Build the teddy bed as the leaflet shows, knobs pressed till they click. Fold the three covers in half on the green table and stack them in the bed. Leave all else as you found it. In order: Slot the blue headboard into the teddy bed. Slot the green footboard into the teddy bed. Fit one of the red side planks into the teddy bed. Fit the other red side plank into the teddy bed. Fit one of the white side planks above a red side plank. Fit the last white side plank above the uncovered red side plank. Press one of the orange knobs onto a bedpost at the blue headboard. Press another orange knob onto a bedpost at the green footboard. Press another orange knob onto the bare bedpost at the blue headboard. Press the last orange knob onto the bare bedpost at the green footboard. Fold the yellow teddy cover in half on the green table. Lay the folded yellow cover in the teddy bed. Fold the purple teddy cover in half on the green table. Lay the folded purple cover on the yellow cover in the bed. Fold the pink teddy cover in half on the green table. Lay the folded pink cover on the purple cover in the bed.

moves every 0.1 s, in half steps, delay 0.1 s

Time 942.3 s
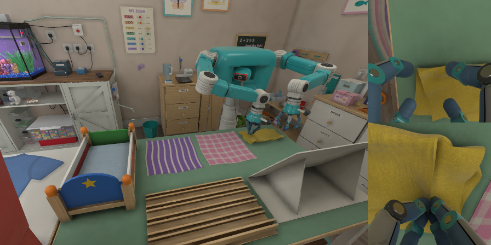C530 R601628449500600500405500531001t500491624i506500628m500506628r491500626e530561451 L644615442502599490448493415048t500531623i530500623m500470623r469500623e702553489

R505498511500508500500
R504500515500508500500
R505500518500510500500
R503500520500510500500
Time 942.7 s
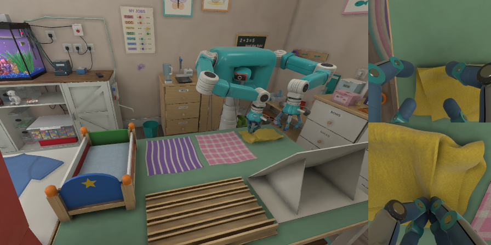C530 R602627452500600500407500536001t500491624i506500628m500506628r491500626e531560451 L645615442502599490448493415048t500531623i530500623m500470623r469500623e702553489

R502502521500510500500
R504502522500510500500
R502502521500510500500
R502504518500510500500
